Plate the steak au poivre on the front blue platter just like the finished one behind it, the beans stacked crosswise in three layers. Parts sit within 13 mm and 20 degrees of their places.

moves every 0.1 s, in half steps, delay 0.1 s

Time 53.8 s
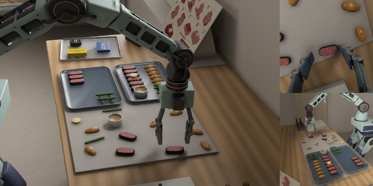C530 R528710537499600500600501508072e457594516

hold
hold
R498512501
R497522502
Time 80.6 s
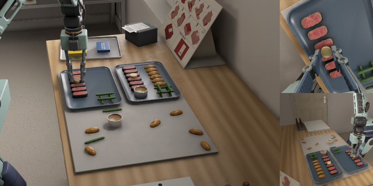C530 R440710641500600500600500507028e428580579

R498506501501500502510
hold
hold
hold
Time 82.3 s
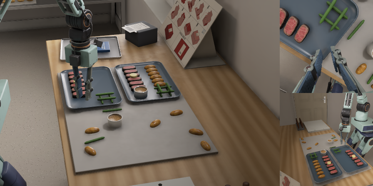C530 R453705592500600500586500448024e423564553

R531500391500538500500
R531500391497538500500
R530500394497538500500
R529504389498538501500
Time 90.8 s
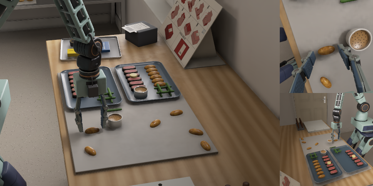C530 R461715565500600500595500531064e434568534

R500512500
hold
hold
hold
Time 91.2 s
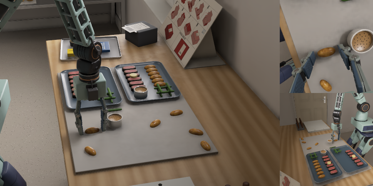C530 R461717565500600500595500531064e435568535

R500500500500500500483
hold
hold
hold
hold
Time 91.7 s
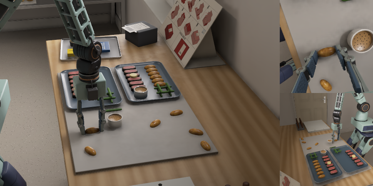C530 R461716565500600500595500531048e435568535

hold
hold
hold
R500480500
R500458503
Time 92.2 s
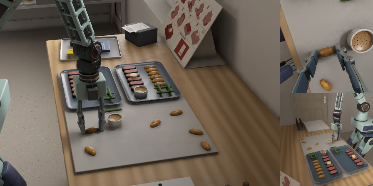C530 R461715565500600500595500531048e434567534

R497446522
R497448548501502502500
R499466575
R497486595500502500500
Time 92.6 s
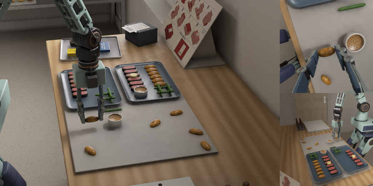C530 R460705572500600500595500530048e428563535

R494498607
R492500609500502500500
R494502602
R495502606501502502500
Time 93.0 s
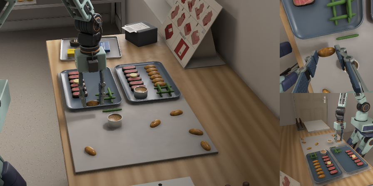C530 R459704594500600499596500529048e432568548

R494502605
R494500605502502499500
R494500605502502499500
R494500605502502499500
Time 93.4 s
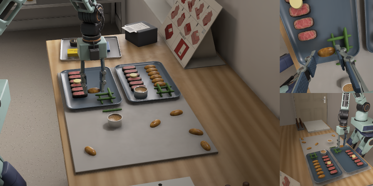C530 R458704620500600499596500527048e435575561

R495500606
R496500603502502499500
R495500606
R494502605500502500500
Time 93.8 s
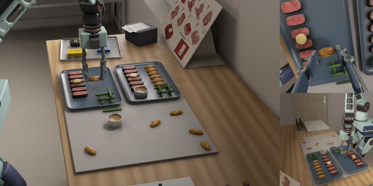C530 R457704640500600499597500526048e436584575

R494504605e502560563
R496510601502502499500
R497518582
R498526558
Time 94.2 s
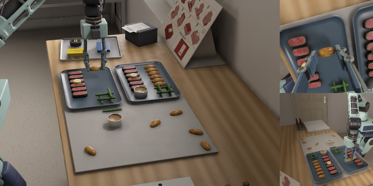C530 R456706662500600499597501524048e435598589

R501518530
hold
hold
hold
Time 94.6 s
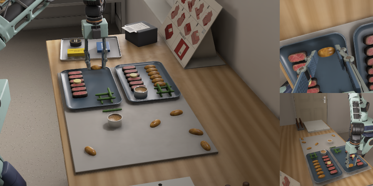C530 R456709668500600499597500524048e435602592

hold
R503512500501502502500
R504524499
R504528499
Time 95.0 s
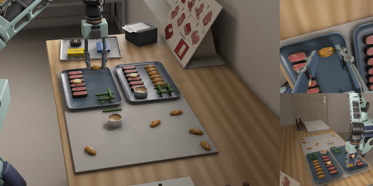C530 R457711668499600500597501524048e436603592

R502520499
R499512498
R500508500502500499509
R500504500
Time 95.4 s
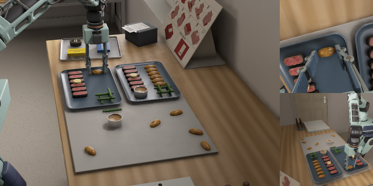C530 R457714667500600500597500524049e436605592

hold
hold
hold
hold
R500478500
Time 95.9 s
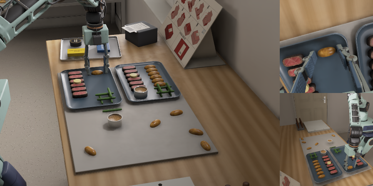C530 R457715667500600501597500524057e436604592

R505456496
R525446477500498500500
R548454454500496500507
R565470438498496501500
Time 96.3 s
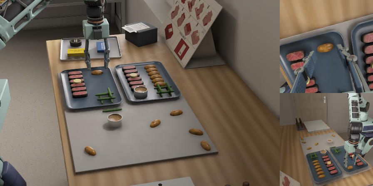C530 R460706664500600501597499524057e437598587

R575486430498496501500
R578498425500496500500
R578500425500496500500
R578498425500494500500
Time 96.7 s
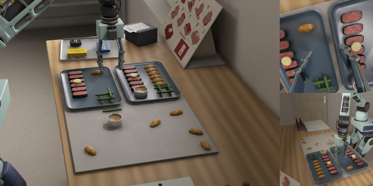C530 R478703647500600501596500528064e444594576

R578500425
R578500425499496498500
R578500428499496498500
R576502429500494500500
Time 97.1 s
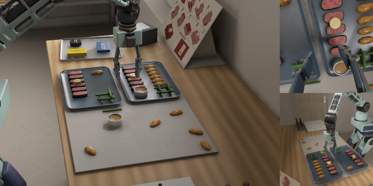C530 R493703632500600500595500531064e450594566

R578502425
R580500424500496500500
R577498426499494498500
R578500428
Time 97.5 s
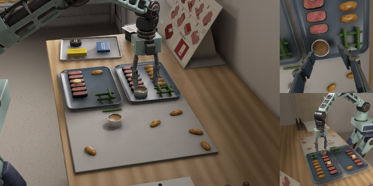C530 R510703616500600501594500535064e456598556

R578502428499496498500
R578508425500496500500
R573516429500496500500
R557528447499496498500
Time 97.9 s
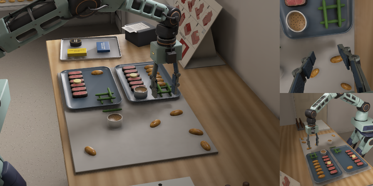C530 R527704600499600501593500537064e462605549

R535538467499496498500
R516528485
hold
R502498499
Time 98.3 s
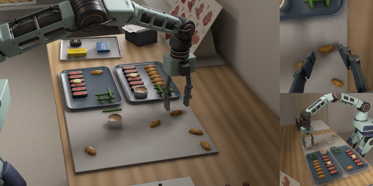C530 R533710593499600500592500540064e464611548

hold
R500502500
R500514500
R497524500500498500500
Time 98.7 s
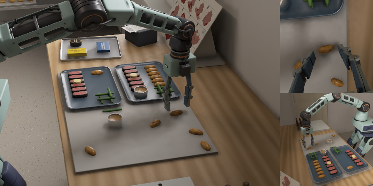C530 R533711593500600500592500539064e464611548

R497528500
R499522498
R500514500
R500508500
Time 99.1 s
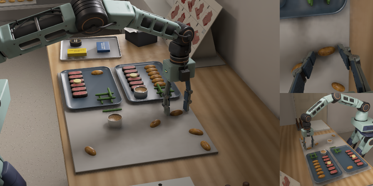C530 R533716593500600500592500540064e465613549

hold
hold
R500500500500500500483
hold
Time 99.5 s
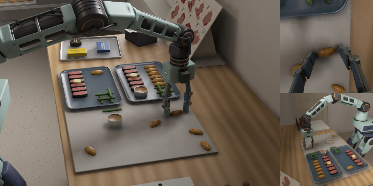C530 R533716593500600500592500540064e465613549

hold
hold
hold
hold
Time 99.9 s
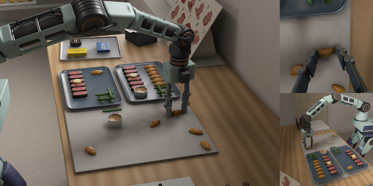C530 R533716593500600500592500540048e465613549

hold
hold
R498476501
R493452508e491474492
R473440524500502500500
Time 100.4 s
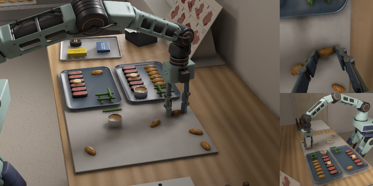C530 R533713593500600500592500540047e464611548

R451446544500506500500
R432464562500506500500
R419482572500506500500
R415496576498506501500
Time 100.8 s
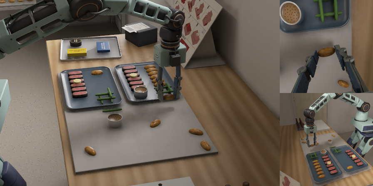C530 R521703604501600500593499537047e459599552

R415498576
R417500572501504502500
R413500574501506502500
R415500576500506500500
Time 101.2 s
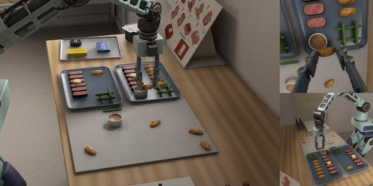C530 R500703622500600500594500533047e452594560

R417500576500506500500
R416500575501506502500
R413500574501504502500
R413500574501504502500
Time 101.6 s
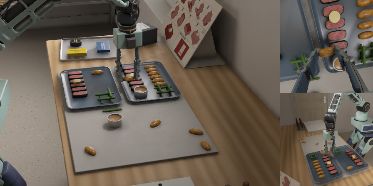C530 R485703636500600500596500529047e445592571

R418500573500506500500
R417504576500506500500
R421510571501504502500
R434524558501504502500
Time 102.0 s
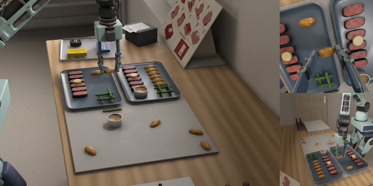C530 R467703653501600500597499526047e438593582

R454532539500504500500
R479524519
R492508506
R500498500
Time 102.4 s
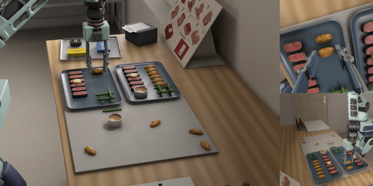C530 R458709660500600500597500523047e436596587

hold
R502502499
R502514499
R501524502
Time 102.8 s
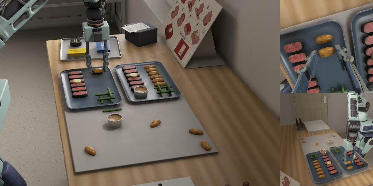C530 R458709660500600500597500524047e436597587

R501526502
R500522500
R500514500
R500508500500500500509
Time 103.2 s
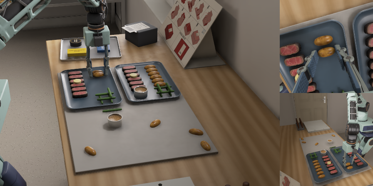C530 R458714660500600500597500524047e437599588

R500504500
hold
hold
hold
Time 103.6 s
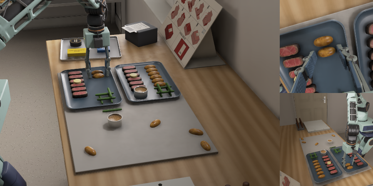C530 R458715660500600500597500524057e437600588

hold
R500478500e504492489
R505456496500502500500
R526446474500506500500
R545452451500510500507
